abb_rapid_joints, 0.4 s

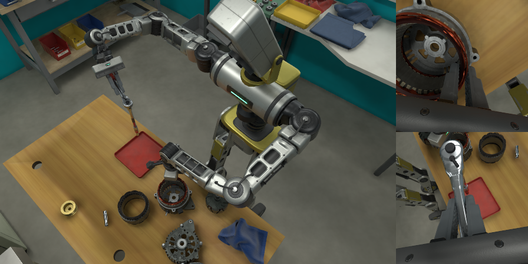R joints 77 91 -64 95 -50 91 -70, 368 -387 379, 11 64 -76, 98 -18 -1, 13. L joints 68 2 -94 83 -110 83 33, 377 -66 103, -1 1 -100, -76 -64 0, 11. Torso joints 473. Base. Camera 655 383 1176, -39 -43 -82, -74 68 0
T_ROB_R: MoveAbsJ [76.8,91.1,-63.6,95.2,-49.7,91.4,-70.2], vmax, fine, tool0;
T_ROB_R: g_MoveTo 12.8;
T_ROB_L: MoveAbsJ [68.5,1.8,-94.5,82.9,-110.4,83.4,33.4], vmax, fine, tool0;
T_ROB_L: g_MoveTo 10.9;
Set_torso [473.0];
Set_base [0.0,0.0,0.0];

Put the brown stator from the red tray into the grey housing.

T_ROB_R: MoveAbsJ [76.9,91.4,-63.6,95.4,-49.5,91.3,-70.3], vmax, fine, tool0;
T_ROB_R: g_MoveTo 0.0;
T_ROB_L: MoveAbsJ [68.5,1.4,-95.2,83.2,-111.4,83.8,34.3], vmax, fine, tool0;
T_ROB_L: g_MoveTo 0.2;
Set_base [-0.1,0.0,0.0];
